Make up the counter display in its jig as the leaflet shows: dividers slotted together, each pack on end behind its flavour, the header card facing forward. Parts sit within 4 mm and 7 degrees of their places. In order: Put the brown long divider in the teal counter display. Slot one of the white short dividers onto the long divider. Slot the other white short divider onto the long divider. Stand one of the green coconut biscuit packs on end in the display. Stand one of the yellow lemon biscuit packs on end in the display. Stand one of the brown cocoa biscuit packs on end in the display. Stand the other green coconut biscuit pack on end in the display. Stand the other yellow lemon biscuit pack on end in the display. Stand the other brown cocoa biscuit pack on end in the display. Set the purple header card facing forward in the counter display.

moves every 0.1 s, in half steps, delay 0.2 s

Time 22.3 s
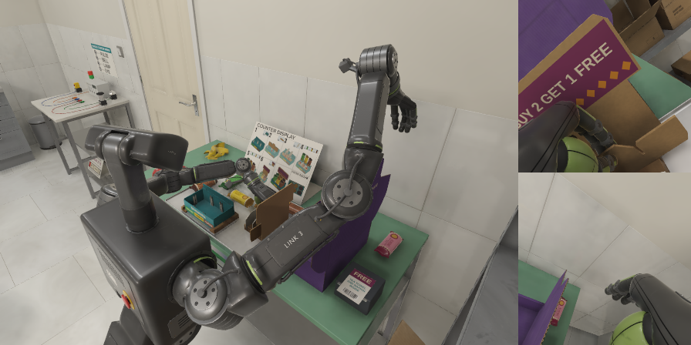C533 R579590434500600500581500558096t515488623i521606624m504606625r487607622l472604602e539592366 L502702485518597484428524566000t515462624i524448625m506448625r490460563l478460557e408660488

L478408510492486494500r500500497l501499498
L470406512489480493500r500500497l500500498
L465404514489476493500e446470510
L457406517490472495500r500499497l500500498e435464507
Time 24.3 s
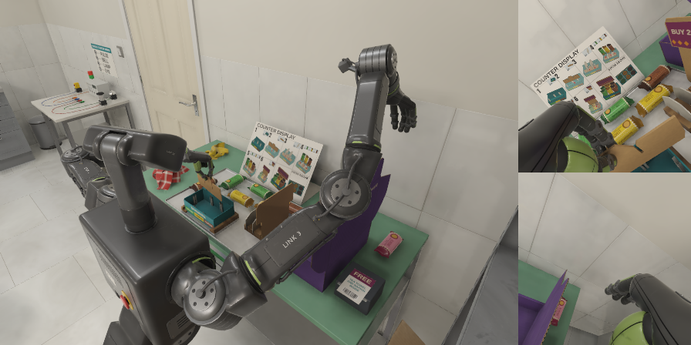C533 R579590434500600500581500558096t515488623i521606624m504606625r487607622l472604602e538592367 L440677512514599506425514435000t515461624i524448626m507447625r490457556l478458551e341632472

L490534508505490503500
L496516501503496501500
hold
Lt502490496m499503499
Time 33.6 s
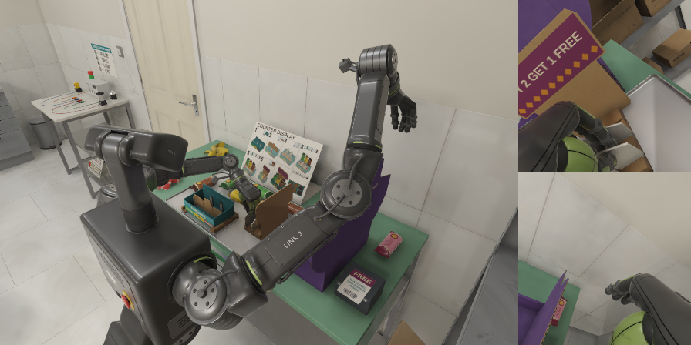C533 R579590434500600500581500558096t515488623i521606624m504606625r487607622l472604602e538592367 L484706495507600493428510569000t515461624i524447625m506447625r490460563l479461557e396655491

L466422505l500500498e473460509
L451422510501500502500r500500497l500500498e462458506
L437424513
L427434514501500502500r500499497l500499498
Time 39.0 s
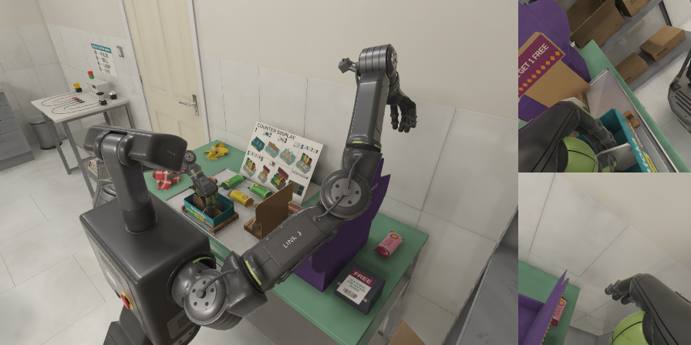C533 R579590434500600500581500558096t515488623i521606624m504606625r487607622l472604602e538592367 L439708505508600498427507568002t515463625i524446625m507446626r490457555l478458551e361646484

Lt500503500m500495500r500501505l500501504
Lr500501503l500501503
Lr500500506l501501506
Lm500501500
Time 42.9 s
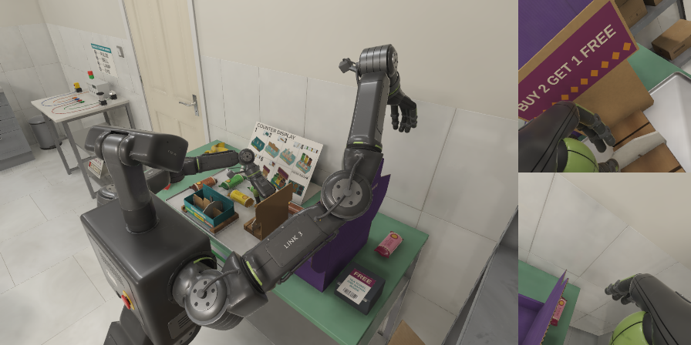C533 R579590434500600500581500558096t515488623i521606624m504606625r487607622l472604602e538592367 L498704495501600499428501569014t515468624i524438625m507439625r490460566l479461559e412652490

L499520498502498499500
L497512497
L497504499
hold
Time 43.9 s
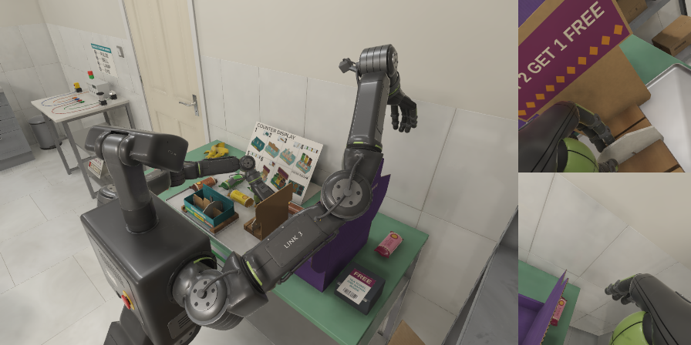C533 R579590434500600500581500558096t515488623i521606624m504606625r487607622l472604602e538592367 L499710495501600500427500568010t515465624i524441625m507441625r490460566l479461559e413655489

Lt500496500i500505500m500505500
Lt500496500i500505500m500505500
L497494499t500498499i499501499m500501499
L497488499t501493497i499502498m499502498r500500498l500499499
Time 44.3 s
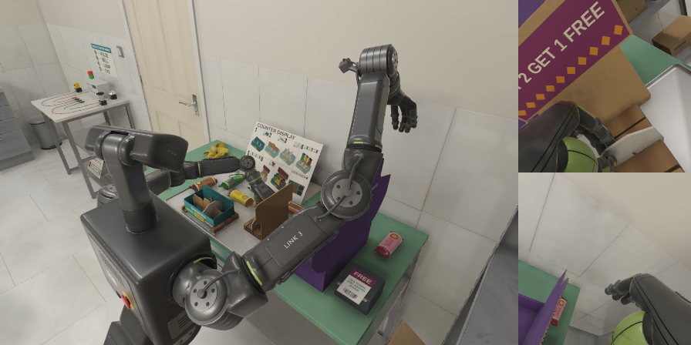C533 R579590434500600500581500558096t515488623i521606624m504606625r487607622l472604602e538592367 L499710495501600500427500568001t515462625i524446626m507446626r490460566l479461559e413655489

L497476499t501490496i499503498m499504497r500500497l500500497
L497462499l501500497
L492448501i499504499r500500497l501500497
L482436504r500500497l501499497e489468510
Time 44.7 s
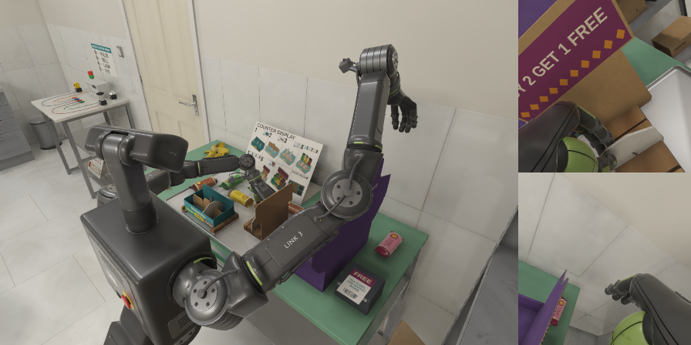C533 R579590434500600500581500558096t515488623i521606624m504606625r487607622l472604602e538592367 L499707495501600500427500568000t515460624i524446625m506446625r490460564l479461557e412654490

L466430512
L448432520r500500497l500500498
L435436526l500500498
L426442531
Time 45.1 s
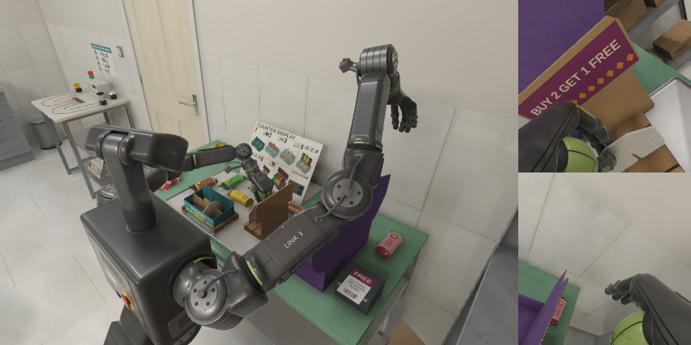C533 R579590434500600500581500558096t515488623i521606624m504606625r487607622l472604602e539592366 L493693497501600500427500568000t515460624i524446625m506446625r490460560l479460554e406647492

L420450533r500499498l500499498
L417458535e444478502
L413466536e443476500
L410476539r499499499l500499499e444484496
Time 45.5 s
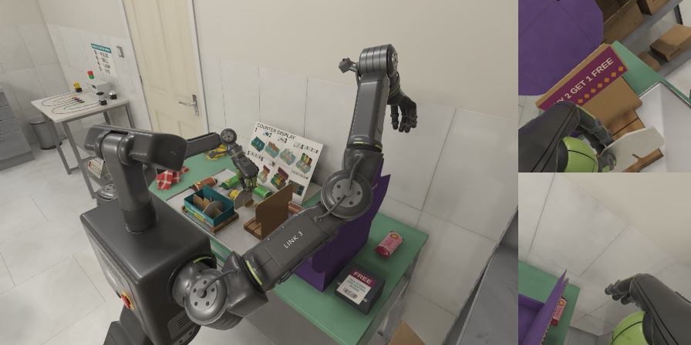C533 R579590434500600500581500558096t515488623i521606624m504606625r487607622l472604602e538592366 L477682504501600500427501568000t515460624i524446625m506446625r490459558l479460552e392642493

L406486540501500502500
L406496540
L406504540r500499499
L407512538
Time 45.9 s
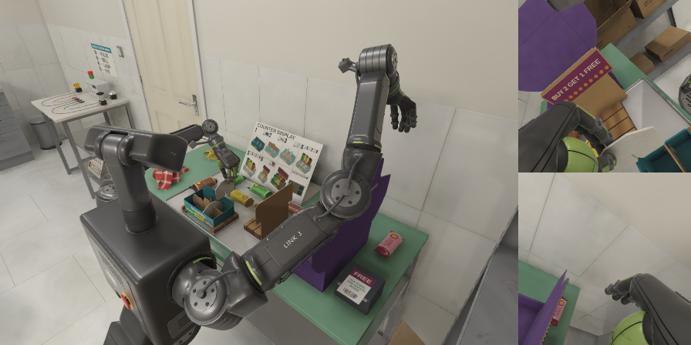C533 R579590434500600500581500558096t515488623i521606624m504606625r487607622l472604602e538592367 L457678513501600500427500568000t515460624i524446625m506446625r490458557l478459551e379640492

L418520532
L435524526
L455522517
L477516508
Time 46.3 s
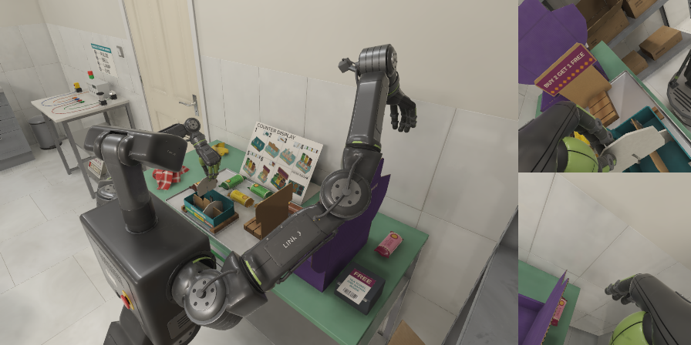C533 R579590434500600500581500558096t515488623i521606624m504606625r487607622l472604602e538592367 L438681521501600500427500568000t515460624i524446625m506446625r490458556l478459551e370641489

L492510501
hold
hold
hold
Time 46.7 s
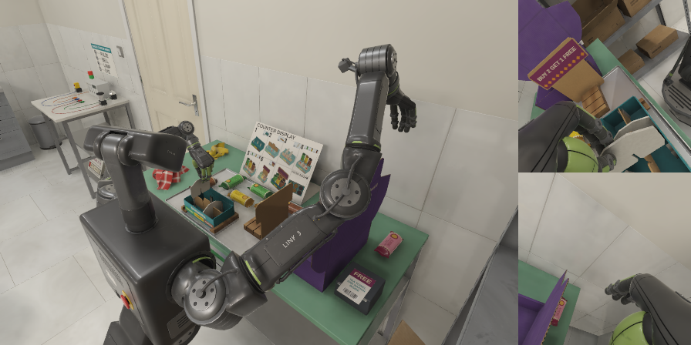C533 R579590434500600500581500558096t515488623i521606624m504606625r487607622l472604602e538592367 L434685524500600500427500568000t515460624i524446625m506446625r490458556l478459551e369641489

Lt500493498r500499500
hold
hold
hold
L501504497497500499500
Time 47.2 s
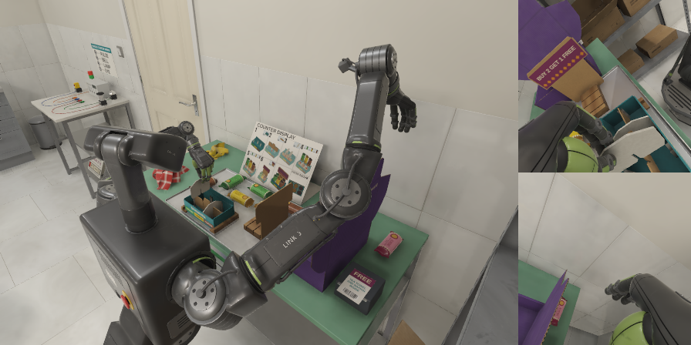C533 R579590434500600500581500558096t515488623i521606624m504606625r487607622l472604602e538592367 L434685524500600500427500568000t515461624i523446625m506446625r490457556l478459551e369641489

L502514499494500496500
L500524500492502494500
L500530500492502496500
L500526500
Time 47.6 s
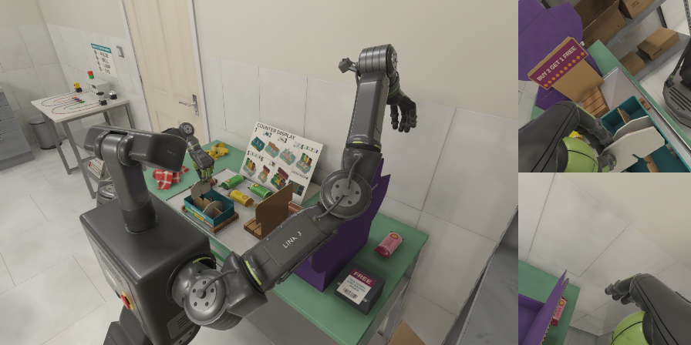C533 R579590434500600500581500558096t515488623i521606624m504606625r487607622l472604602e538592367 L434688524503600496427504569000t515461624i523446625m506446625r490457556l478459551e370643489

L501516497
L501506496
hold
hold
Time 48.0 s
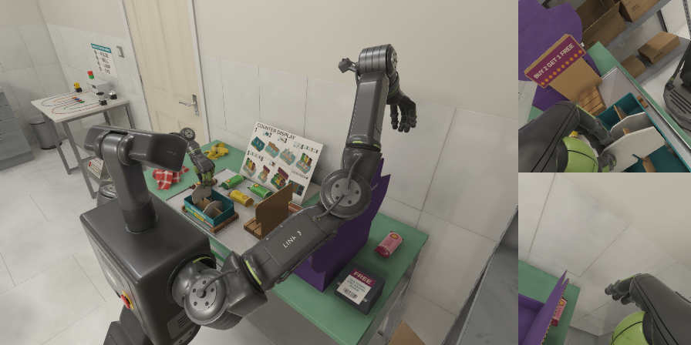C533 R579590434500600500581500558096t515488623i521606624m504606625r487607622l472604602e538592367 L434693524503600495428506569000t515461624i523446625m506446625r490457556l478459551e371645489

hold
L499500498
L499504498502498499500e501494502
L501510496
L499512496
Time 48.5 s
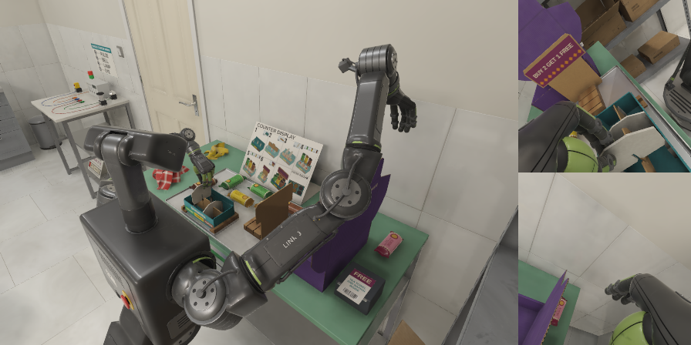C533 R579590434500600500581500558096t515488623i521606624m504606625r487607622l472604602e538592367 L434694524503600495427506568000t515461624i523446625m506446625r490457556l478459551e370644489

L499520496500498500500
L499526498
L501532497
L501534497
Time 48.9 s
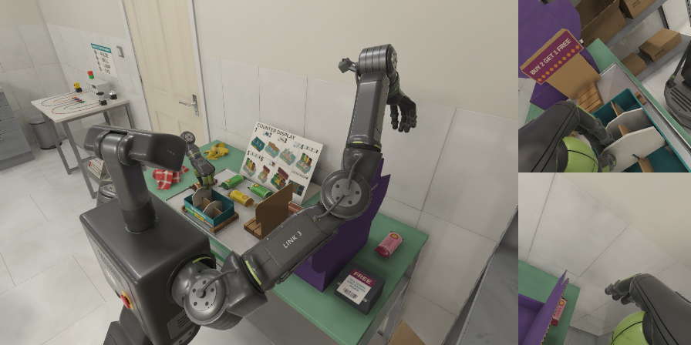C533 R579590434500600500581500558096t515488623i521606624m504606625r487607622l472604602e538592367 L434698524503600495427506568000t515461624i523446625m506446625r490457556l478459551e370645489

L501534496
L499530496
L499520496
L501510497
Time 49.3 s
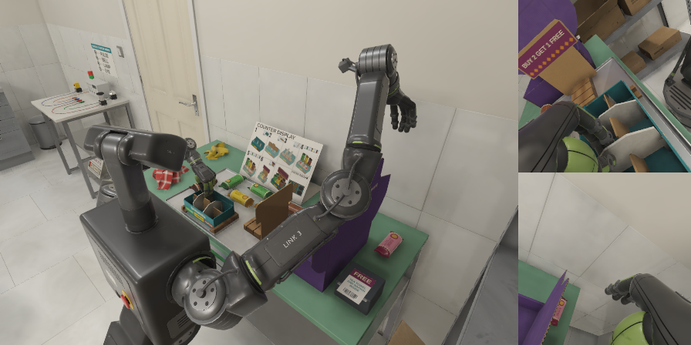C533 R579590434500600500581500558096t515488623i521606624m504606625r487607622l472604602e538592367 L434706524503600495427506568000t514461624i523446625m506446625r490457556l478459551e371648488

hold
hold
hold
Lt500496499i500502499m500502499
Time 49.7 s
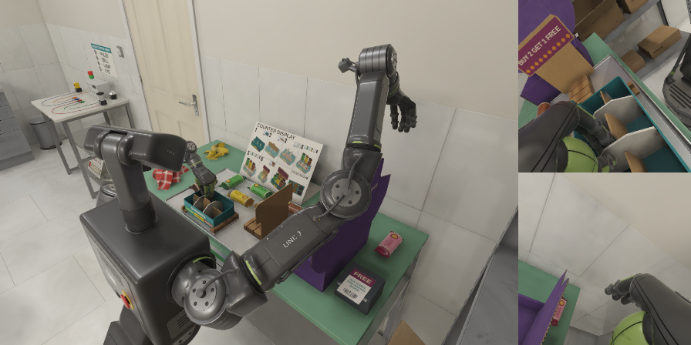C533 R579590434500600500581500558096t515488623i521606624m504606625r487607622l472604602e538592367 L434708524503600495427506568000t514461624i523447625m506446625r490457556l478459551e372649488

L499494496t500499500i500501500m500501500
L499488496t500502500i500498500m500498500
L501480497t500504500i500496500m500495500
L501462497t500511500i501489500m500488500r500501502l500501501
L501444497500498500500t500522500i500478500m500480500r500500504l500502505
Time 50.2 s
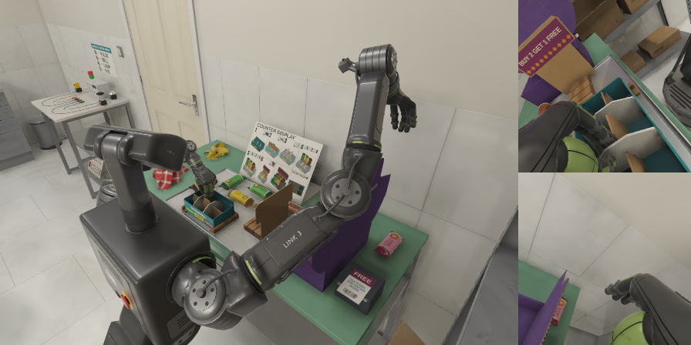C533 R579590434500600500581500558096t515488623i521606624m504606625r487607622l472604602e538592367 L434706524503600495426506568003t514463624i524445625m506444625r490457556l478459551e371648488

L506428500502488499500t501528500i500473500m500477500r500501504
L515418501504476499500i499478500m500478500
L529414505505462496500r500503504e480468498
L542418511507452496500r500502504l501500502
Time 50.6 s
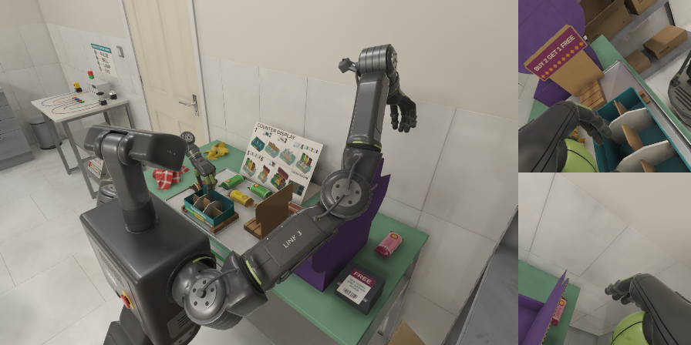C533 R579590434500600500581500558096t515488623i521606624m504606625r487607622l472604602e538592367 L436692525504600497421505561056t515490625i524417626m506419625r490458560l478461555e368644488

R501500496 L554430516509448495500r500501505
L564444521509446495500r500500502
L572462524511444494500r500500502l500500502
L577478529513444494500
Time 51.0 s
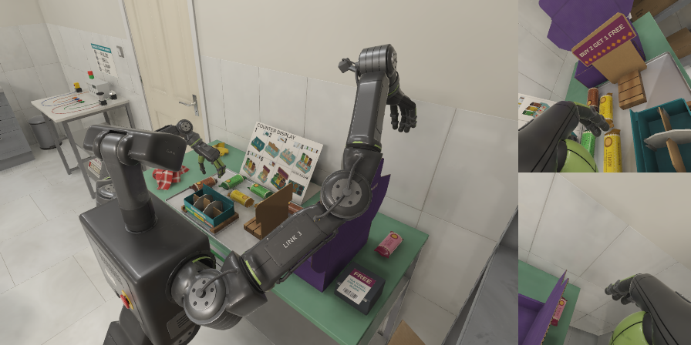C533 R579590434500600500581500558096t515488623i521606624m504606625r487607622l472604602e539592366 L447677529507600505404505527066t515494624i523413626m506412625r490460565l479461557e366639488

L584494531515444493500l500500502
L589510533514444491500
L589526531515446489500
L586540530517450488500
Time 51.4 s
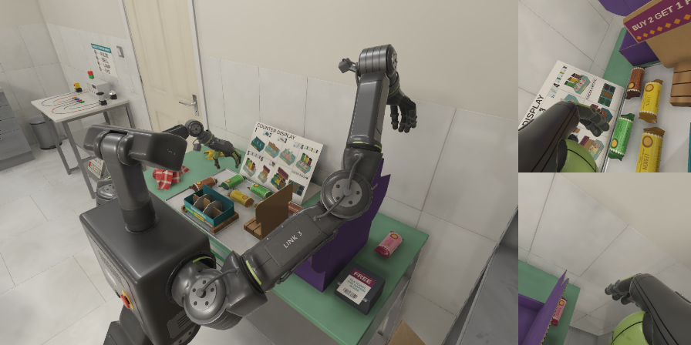C533 R579590434500600500581500558096t515488623i521606624m504606625r487607622l472604602e539592366 L462675536507598516401509491066t515494624i523413626m506412625r490460566l479461559e370639489

L579556526517452488500e563522512
L571570522517452488500e566534507
L561580517516456486500
L551588514514460487500
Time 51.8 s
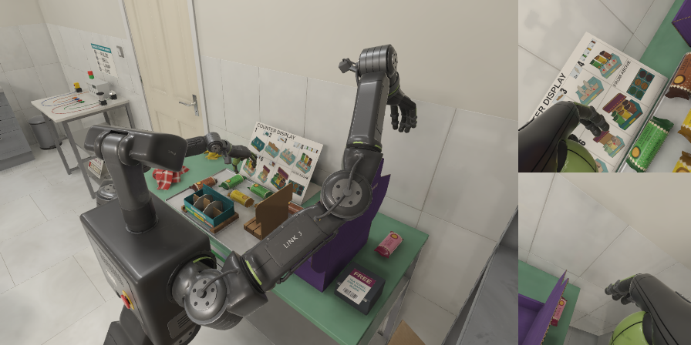C533 R579590434500600500581500558096t515488623i521606624m504606625r487607622l472604602e538592367 L482687544507595531414521454066t515494624i523413626m506412625r490460566l479461560e386644493

L537586511511466490500
L525576506510474492500
L514556504507486496500
L504534501504494499500
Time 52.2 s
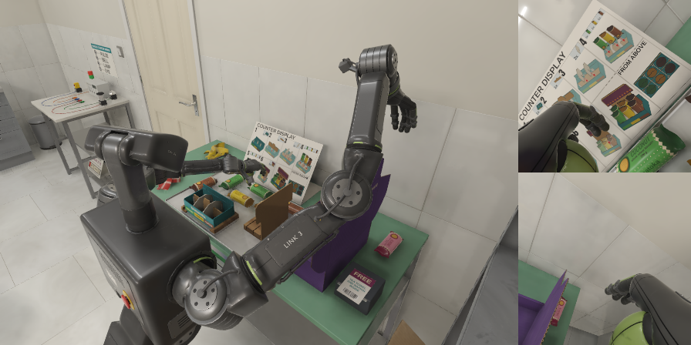C533 R579590434500600500581500558096t515488623i521606624m504606625r487607622l472604602e538592366 L491703547506592539428531438066t515494624i523413626m506412625r490460566l479461560e396654491

L499514498
hold
L499500498
hold
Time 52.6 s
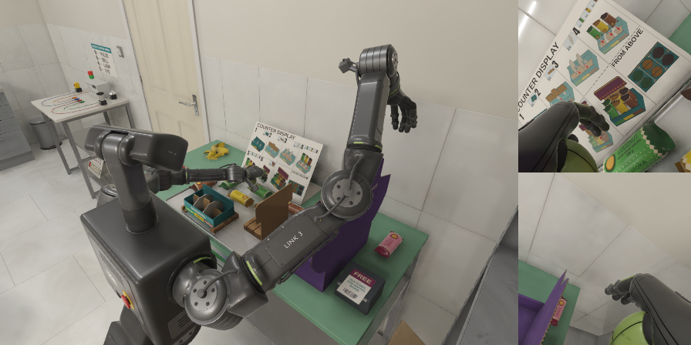C533 R579590434500600500581500558096t515488623i521606624m504606625r487607622l472604602e538592366 L492709547506591541432534435066t515494624i523413626m506412625r490460566l479461560e400660489

L499500498
L499506503
L500514506
L505526509501500497500
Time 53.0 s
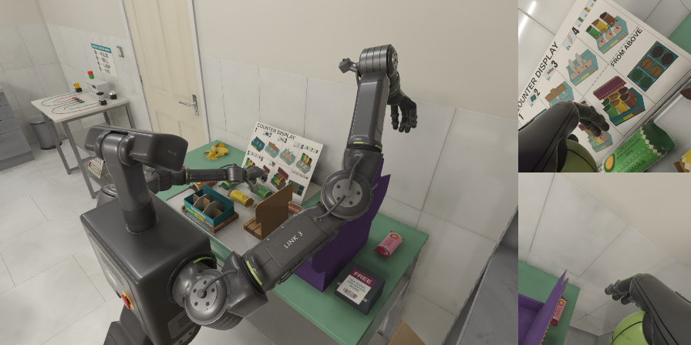C533 R579590434500600500581500558096t515488623i521606624m504606625r487607622l472604602e538592366 L492710548506591541432534435066t515494624i523413626m506412625r490460566l479461560e400661489

L508538512
L508540512
L509534508
L506524504
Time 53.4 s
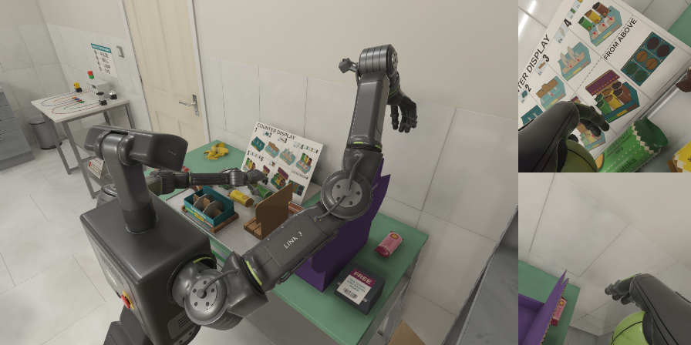C533 R579590434500600500581500558096t515488623i521606624m504606625r487607622l472604602e538592366 L494718551507591542432534435066t515494624i523413626m506412625r490460566l479461560e404664487

L503514501
hold
L499498498
hold
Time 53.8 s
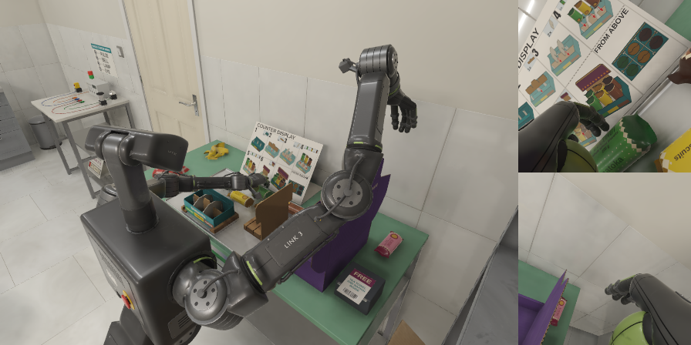C533 R579590434500600500581500558096t515488623i521606624m504606625r487607622l472604602e538592366 L495722551507591542432535435066t515494624i523413626m506412625r490460566l479461560e407666486

hold
Lt500495500i500504500m500505500
hold
Lt500495500i500504500m500505500
Lt500495500i500504500m500505500
Li500505500m500505500
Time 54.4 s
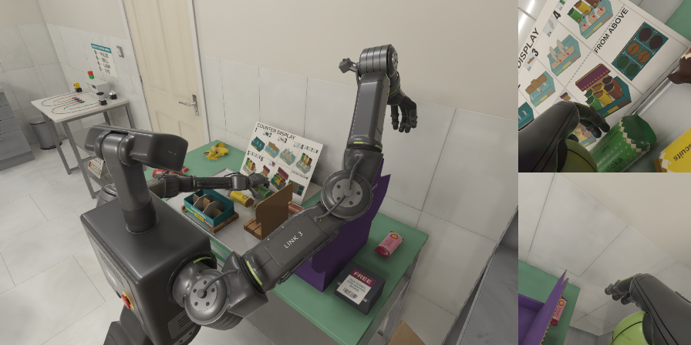C533 R579590434500600500581500558096t515488623i521606624m504606625r487607622l472604602e538592366 L495722552507591542432535435058t515490624i523416626m506417625r490460566l479461560e407666486

Lt500496500i500505500m500505500
Li500502500m500502500
Lt500485498i500506499m500506498r500500498l500500498
Lt501474495i499511498m500511497r500500497
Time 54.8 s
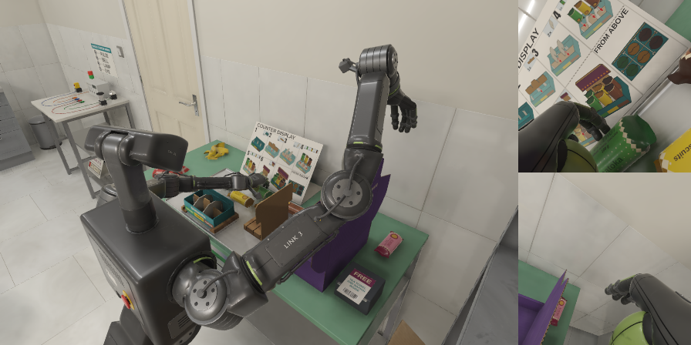C533 R579590434500600500581500558096t515488623i521606624m504606625r487607622l472604602e538592366 L495722552507591542432535435053t515488624i523420626m506421626r490460566l479461560e407666486

Lt502470494i499514498m500513496l501500497
L499494498t502470493i499516497m499515496r500500497
L499486498i499516498m499516496r500500497l501499498
L497478499r500500497l501499498e500486506
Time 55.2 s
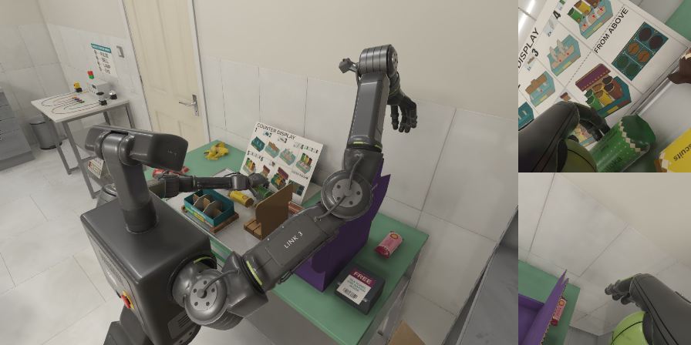C533 R579590434500600500581500558096t515488623i521606624m504606625r487607622l472604602e538592366 L495722552507591542432535435050t515485624i524420625m507421625r490460564l479461557e407666486

L486466503500498500500r500500497l500500498e491480510
L473462509500494500500r500500497l500500498e480482509
L465478514502492499500e479490507
L463504515502494499500t503471493r500499498l500499498
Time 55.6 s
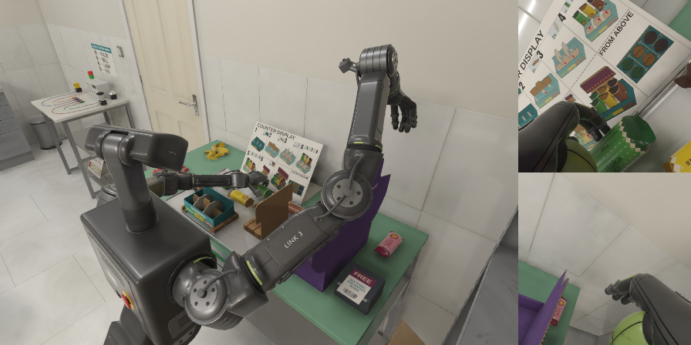C533 R579590434500600500581500558096t515488623i521606624m504606625r487607622l472604602e539592366 L493717552506591542433535435049t515485624i524420625m506421625r490460560l479460554e403663488

L472520512500496500500
L485528505
L496522499r499499499l500499499
L499512498
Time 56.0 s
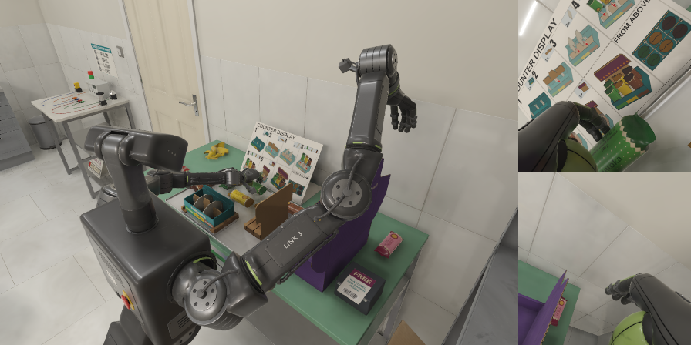C533 R579590434500600500581500558096t515488623i521606624m504606625r487607622l472604602e538592367 L486719556505590542436535432049t516485624i524420625m506421625r490459558l479459552e401664488

hold
Lt502471493r500499499l500500499
hold
hold
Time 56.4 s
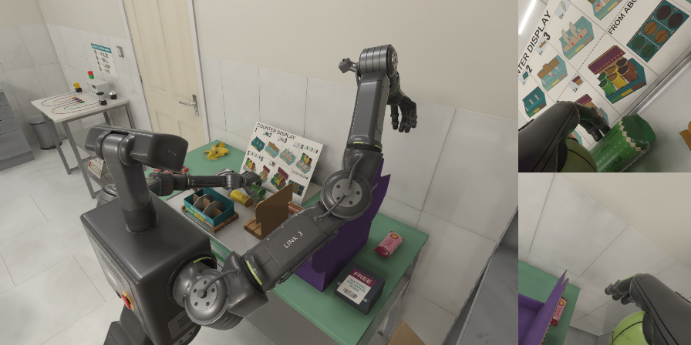C533 R579590434500600500581500558096t515488623i521606624m504606625r487607622l472604602e538592366 L486721556504590542436535432049t516485624i524420625m506421625r490458556l478458551e401665487

Lt501478496i499512498m500511497r500499499
Lt500492499i500504499m500504499r499500500
Lt500501500i500499500m500499500r500501500
Lt500503500i500497500m500497500
Lt500504500i500495500m500495500
Lt500509500i500491500m500491500r500501502l501502502
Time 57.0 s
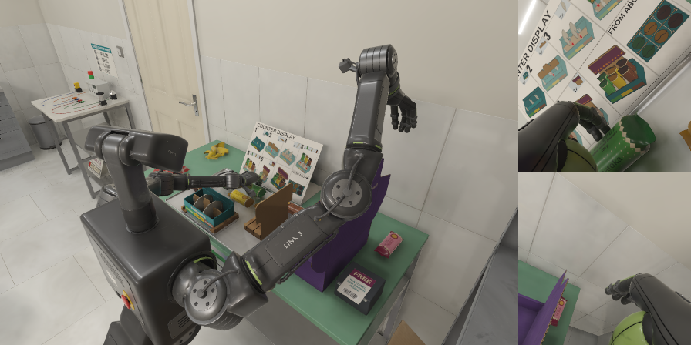C533 R579590434500600500581500558096t515488623i521606624m504606625r487607622l472604602e538592366 L486722556504590542436535432053t516487624i524419625m506420625r490458556l478458551e401665487

Lt500506500i500495500m500494500r500501506l501502505
Lr500501505l500501504
Ll500501503
Lt499499500r500500502l500500502
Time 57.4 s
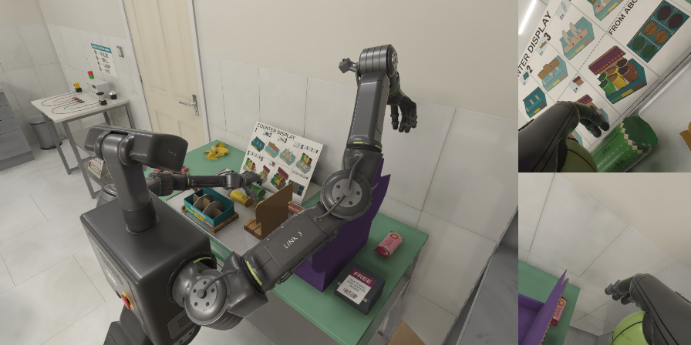C533 R579590434500600500581500558096t515488623i521606624m504606625r487607622l472604602e538592366 L486721556504590542436535432067t516495624i524412625m506412625r490460560l479460554e401665487

Lr500500502
Lr500500502l501500502
Lr500500502
L499496498r500500502l500500502
L499494496r500500502l500500502
L496486495
L493478492
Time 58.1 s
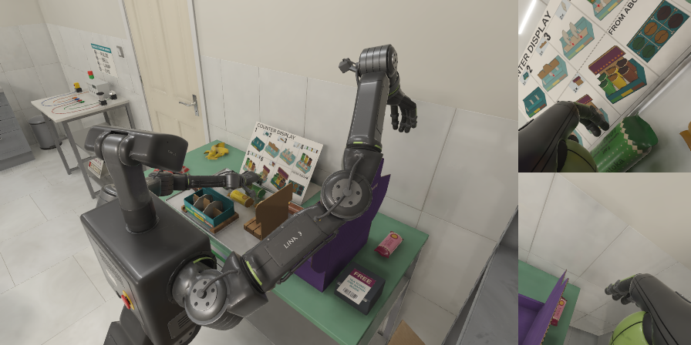C533 R579590434500600500581500558096t515488623i521606624m504606625r487607622l472604602e538592367 L486721556504590542436535432067t515494624i524412625m506412625r490460565l478461558e401665487

L491460486
L494446481
L505440471
L518444465501500502500
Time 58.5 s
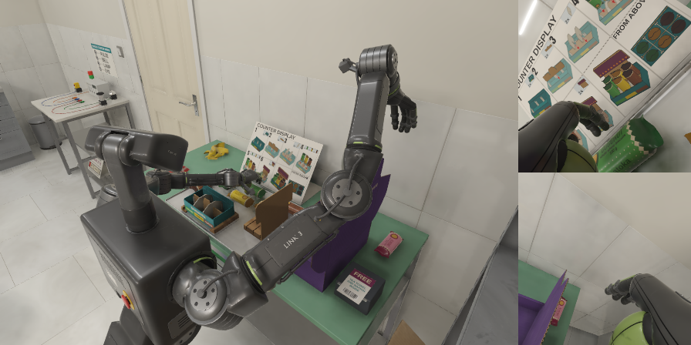C533 R579590434500600500581500558096t515488623i521606624m504606625r487607622l472604602e538592367 L485715554505590543436535432066t515494624i524412625m506412625r490460566l479461559e397662489

L528466463
L531492466501500504500
L521508476
L511514488e516502499
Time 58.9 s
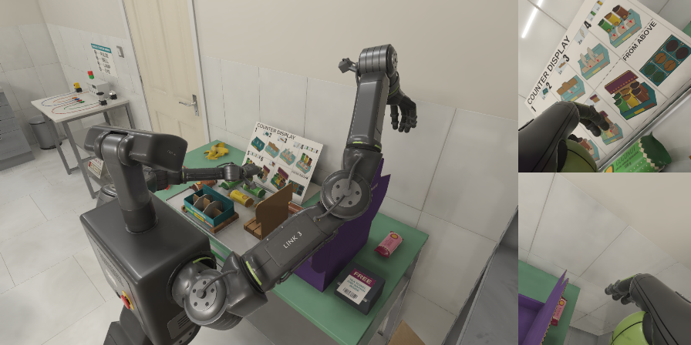C533 R579590434500600500581500558096t515488623i521606624m504606625r487607622l472604602e538592367 L489706547504590543435535432066t515494624i524412625m506412625r490460566l479461559e399661489

L503510495
hold
hold
hold
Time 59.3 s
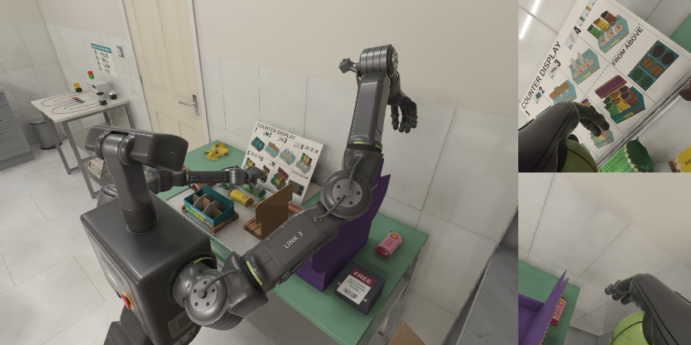C533 R579590434500600500581500558096t515488623i521606624m504606625r487607622l472604602e538592367 L492709545503590543435534432066t515494624i524412625m506412625r490460566l479461559e400661489

hold
Le504516492
Le506534485
Le504540482
Le506540481
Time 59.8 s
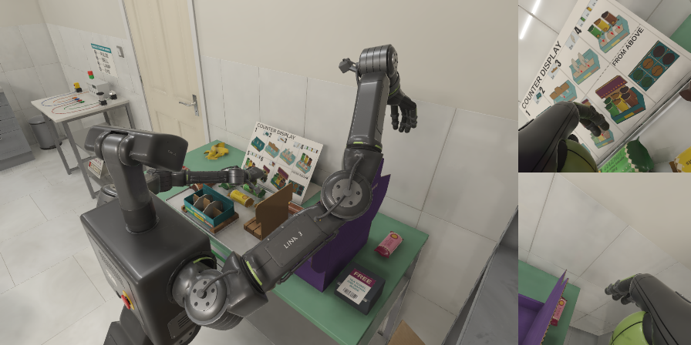C533 R579590434500600500581500558096t515488623i521606624m504606625r487607622l472604602e539592366 L492709545503590543435535432066t515494624i524412625m506412625r490460566l479461559e400664488

L499498498500500500500e510540480
Le511540477
Le513538477
L497496499e513534477
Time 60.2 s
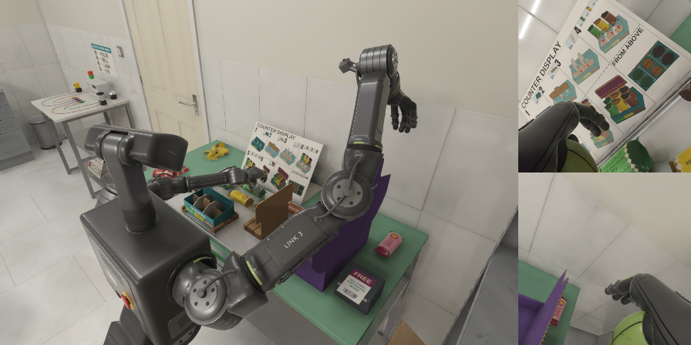C533 R579590434500600500581500558096t515488623i521606624m504606625r487607622l472604602e539592366 L492709545503590543435534432066t515494624i524412625m506412625r490460566l479461559e401673483

L497498499e509522484
hold
hold
hold
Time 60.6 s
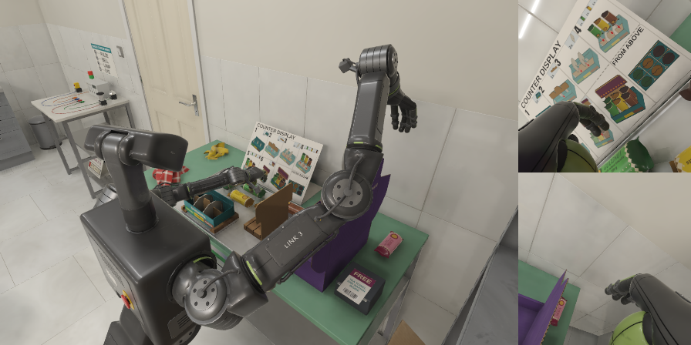C533 R579590434500600500581500558096t515488623i521606624m504606625r487607622l472604602e539592366 L492709545503590543435534432066t515494624i524412625m506412625r490460566l479461559e403678480

L500504500
L501514502
L506530504501500497500
L509540508
L509542508
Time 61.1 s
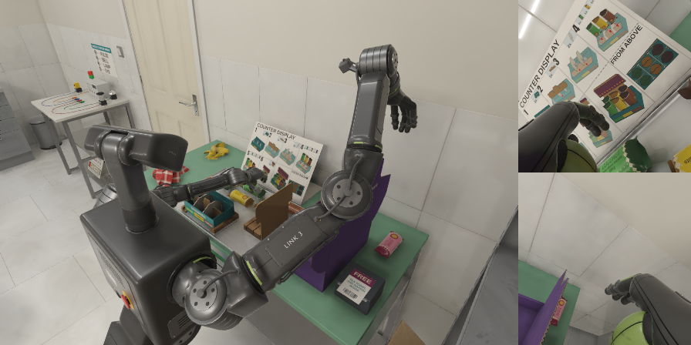C533 R579590434500600500581500558096t515488623i521606624m504606625r487607622l472604602e539592366 L492711546503590543435535432066t515494624i524412625m506412625r490460566l479461559e404679479

L507534508
L506524504
L503512503
L502504499
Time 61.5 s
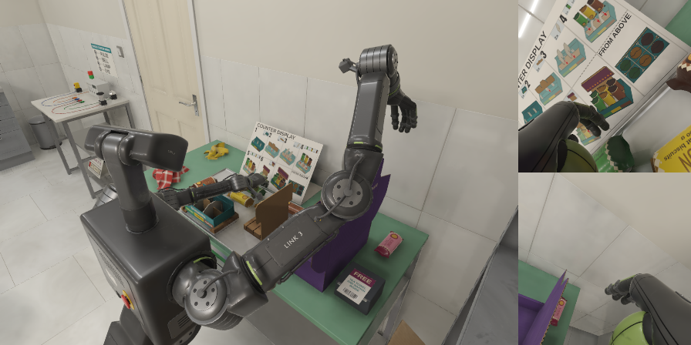C533 R579590434500600500581500558096t515488623i521606624m504606625r487607622l472604602e539592366 L494720548504590543435535432066t515494624i524412625m506412625r490460566l479461559e407681477

hold
hold
hold
hold
hold
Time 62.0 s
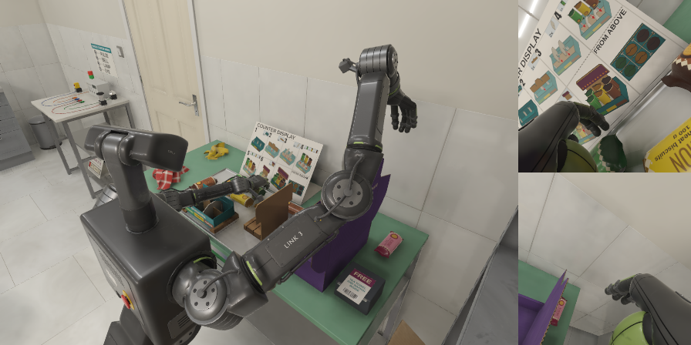C533 R579590434500600500581500558096t515488623i521606624m504606625r487607622l472604602e539592366 L495722548504590543435535433066t515494624i524412625m506412625r490460566l479461559e408681477

L496496501
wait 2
L499498498
hold
Lt500495500i500505500m500505500
hold
Lt500495500i500505500m500505500
